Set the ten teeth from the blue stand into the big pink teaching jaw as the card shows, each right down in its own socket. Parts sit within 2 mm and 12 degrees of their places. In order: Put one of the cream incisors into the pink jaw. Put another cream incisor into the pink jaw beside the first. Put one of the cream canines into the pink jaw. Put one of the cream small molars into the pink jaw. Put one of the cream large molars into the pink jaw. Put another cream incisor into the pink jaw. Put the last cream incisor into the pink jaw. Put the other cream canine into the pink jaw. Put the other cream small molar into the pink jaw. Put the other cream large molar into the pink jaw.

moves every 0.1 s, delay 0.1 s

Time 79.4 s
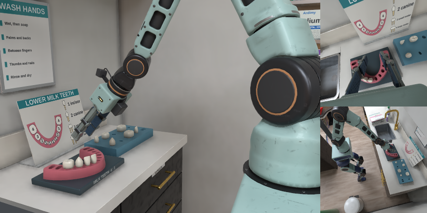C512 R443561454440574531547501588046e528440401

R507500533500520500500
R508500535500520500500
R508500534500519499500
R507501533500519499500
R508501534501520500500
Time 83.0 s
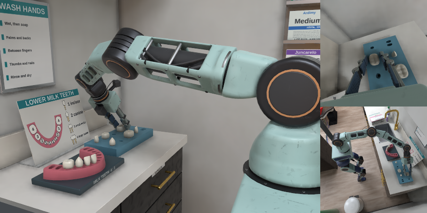C512 R458576528529574561590500457046e482503412

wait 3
R500501500500500500492
hold
hold
R500494500
R500486500500499500500
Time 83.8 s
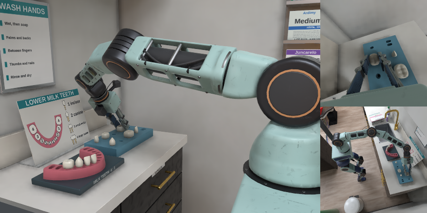C512 R458576528529574561590500457032e482504412

R500476500500498500500
R499470499500496500500
R496468491500491500500
R493470482500486500500
R492479477500484500500
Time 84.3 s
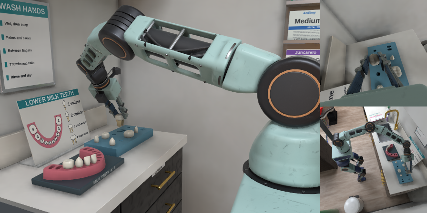C512 R457562525522574563594500467032e481492408

R493489476500483500500
R491495473500483500500
R489495469500482500500
R488497464499482500500
R488499462499482500500
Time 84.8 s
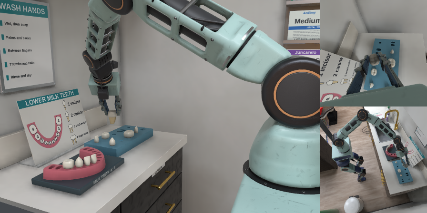C512 R453557512502574567600500497032e484469392

R487499461500481499500
R487499461500481500500
R487499461499482500500
R488500461499482500500
R488500461499481500500
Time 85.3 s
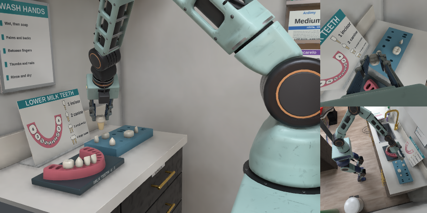C512 R446557488477574563594500535032e495453384

R488499461500481500500
R488499461500481500500
R487499460499481500500
R487499462499481500500
R487499462499481500500
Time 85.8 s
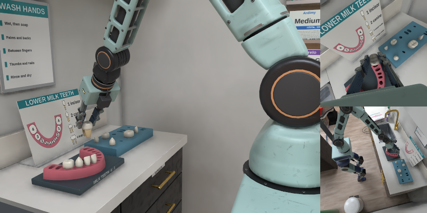C512 R439557466456574551575499566032e509442384

R488499461499481500500
R488499461499481501500
R488500461499481501500
R488500462500481500500
R489502465500482500500
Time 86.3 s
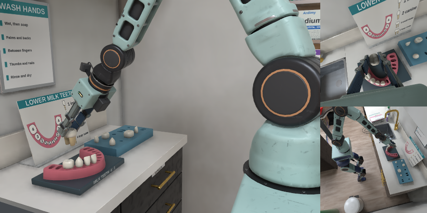C512 R433557444441574532547500588032e522438391

R490504471499483500500
R492510476499485500500
R494514481499489501500e499508516
R497517489499493500500
R499516496499496500500
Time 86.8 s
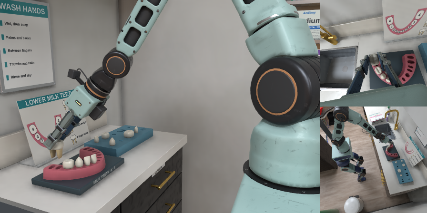C512 R429560431435574516523500597032e527440400

R500512501500498500500
R500506501500499500500
hold
R501500500500500500500
hold
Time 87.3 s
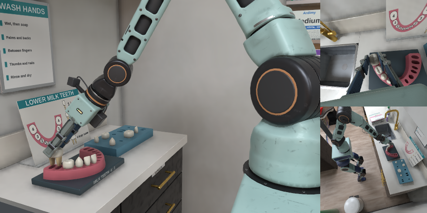C512 R428566430434574512519500598032e524443404

hold
hold
R500501501
R499503501
R499505501
R500505500
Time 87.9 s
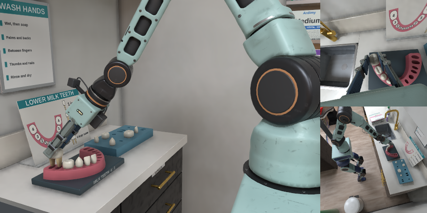C512 R428567430434574512519500598032e524443404

R500505500
R500505500
R500506500
R500506500
R500505500
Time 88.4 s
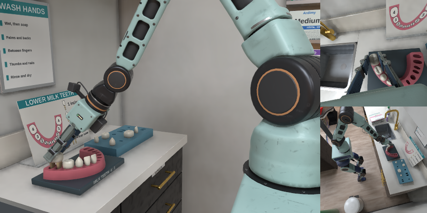C512 R428570430434574512519500598032e521444404

R500505500
R501505500
R501505500
R501506500
R501506500
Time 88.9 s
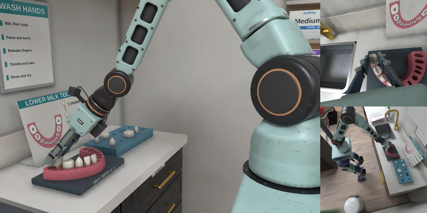C512 R428572430434574512519500598032e519446405

R501505500
hold
hold
R502500500500500499510
R502499500500500500509
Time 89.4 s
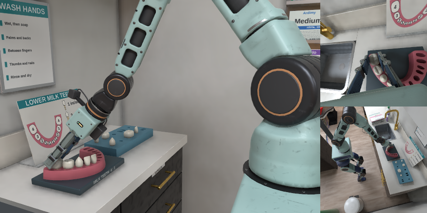C512 R428574430434574512519500598032e518447405

hold
R500499500
R500494500
R500486500
R501478503500503500500
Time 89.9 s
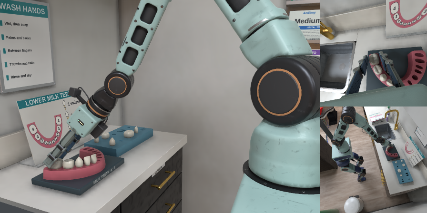C512 R429572430434574512519500598042e519446405

R503475507500507499486
R506480512500511499500
R509488518500513500500
R512494524500516500500
R514496528500518500500
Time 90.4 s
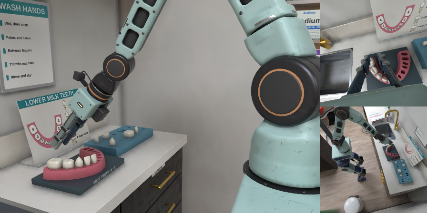C512 R432562437438574524536500593028e523440397

R515498530500518500500
R516499533500518500500
R517500534500519499500
R517501534500519499500
R517501534500519500500
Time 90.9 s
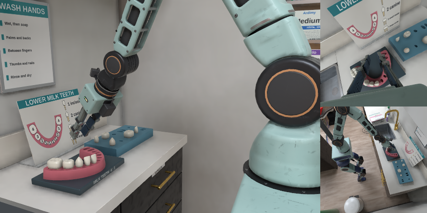C512 R440561454450575543566501575028e517439388

R518501534500519500500
R518501534501519499500
R518501533501518499500
R517501534500518499500
R518501534500519499500
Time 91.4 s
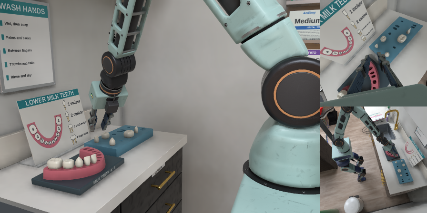C512 R449561471465575557586501551028e506444382

R517501533501519500500
R517501533501518500500
R518501534500518499500
R518501534500518499500
R517501533500518500500
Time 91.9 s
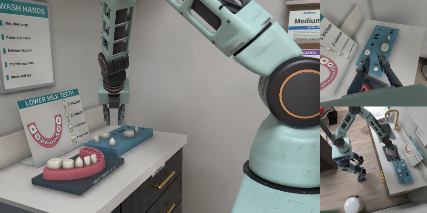C512 R459561492490575565599500515028e492455380

R518501533500519500500
R518501532501519499500
R517502531501518499500
R516503529500518500500
R515504526500518500500
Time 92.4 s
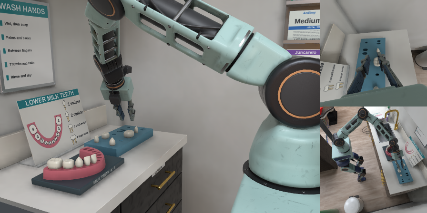C512 R467561508511575565599500484028e480472386

R512506522500515500500
R510508519500511500500
R508510514501508500500
R505511509501505500500
R502508504
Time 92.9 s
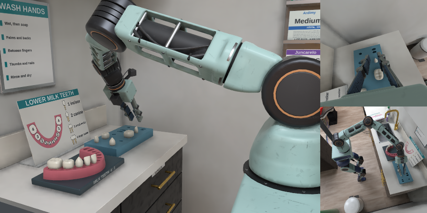C512 R473566520528575560591500458028e477488397

R502505502500501500500
hold
hold
hold
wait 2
R499507499
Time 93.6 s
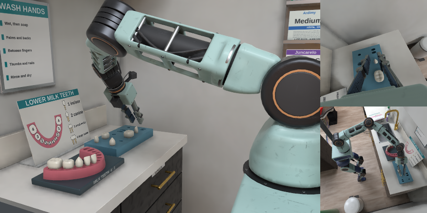C512 R474567521529575560590500457028e477490399

R499515498
R500518499
R500517500
R500512500
R500507499500500500481
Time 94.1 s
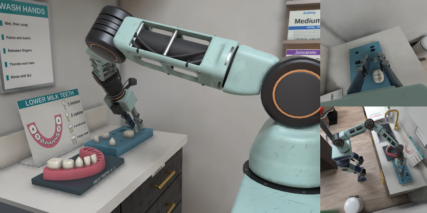C512 R474573520529575560590500457028e476494399

hold
R500502500
hold
hold
R500494500500500500494
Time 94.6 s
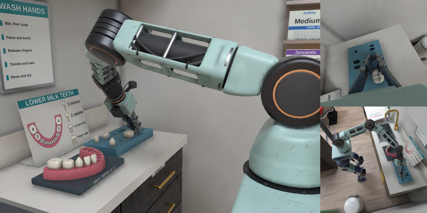C512 R474576520529575560590500457015e476495399

R500486500
R500477500500499500500
R499472499
R497469491500499500500
R495470481500498500500
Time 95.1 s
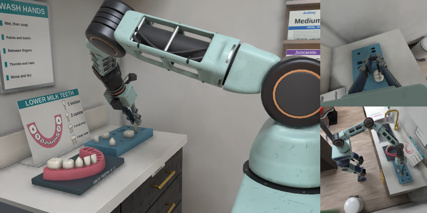C512 R474567520528575560591500458014e477489398

R491477467500496500500
R488486457500496499500
R487493451500496499500
R486498449500496499500
R486500448499497499500
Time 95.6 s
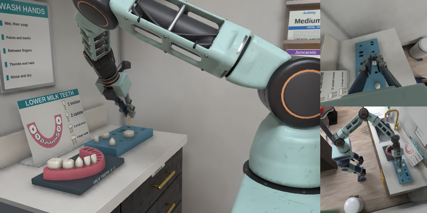C512 R469557501523575562594501465014e476476379

R486500448499497499500
R486500449500497499500
R486500449500496500500
R486501448499496500500e506497455
R487501449499497499500e508500456
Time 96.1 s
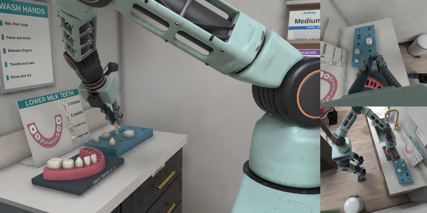C512 R461556472518575564596501472014e478470353

R486501449500497499500
R487502451500497499500
R489507459500497499500
R492513469499497499500
R495516483
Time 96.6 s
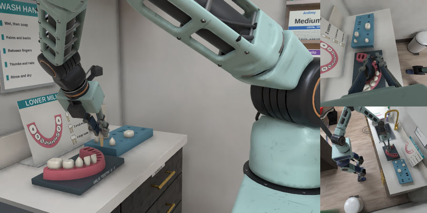C512 R455557447514575565598500478014e484470331

R498515495
R500511500
R500505500
R500501500
hold
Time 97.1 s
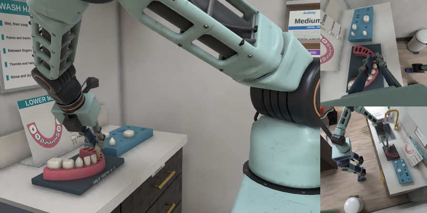C512 R453564441514575564598499480014e483473328

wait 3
R499501500
R498503500501499500500
R499505501
R500506500
R500505500
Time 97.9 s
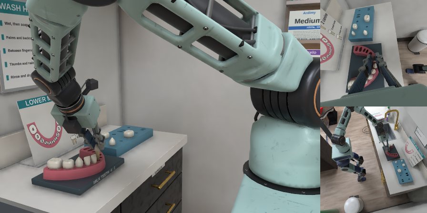C512 R453565441513575565598500481014e482474328

R499505500
R500506500
R500506500
R500505500
R500505500
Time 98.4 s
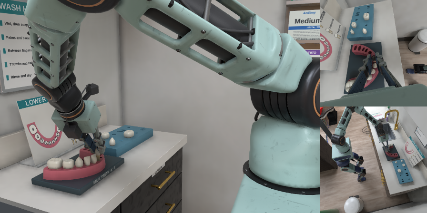C512 R453569441513575565598500481014e481475329

R500506500
R500506500
R500505500
R500505500
R500504500
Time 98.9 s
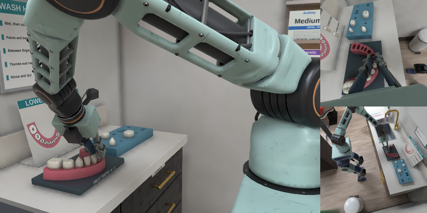C512 R453572441513575565598500481014e480477329

R500502500
hold
hold
R500501500499500500510
hold
R500500500
